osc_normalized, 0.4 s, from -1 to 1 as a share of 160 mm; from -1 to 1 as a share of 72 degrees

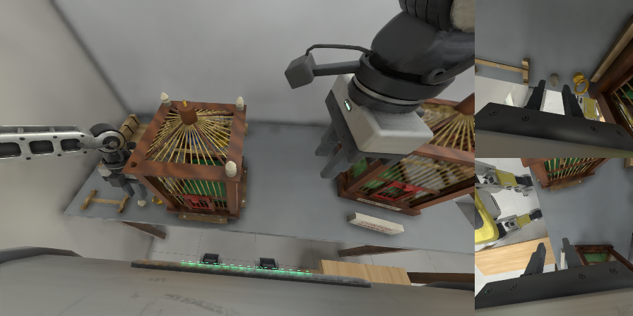R 269 -132 333, 0 -1 -100, 100 -2 0, 34. L 291 346 59, -31 0 -95, -2 -100 0, 34. Base. Head 4 55. Camera 112 5 549, 57 4 -82, 7 -100 0

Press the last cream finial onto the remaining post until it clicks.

[0.000, 0.000, 0.000, 0.000, 0.000, 0.000, 0.38, -0.001, 0.001, -0.014, 0.000, 0.000, 0.000, 0.28, 0.000, 0.000, 0.000, 0.000, 0.000]
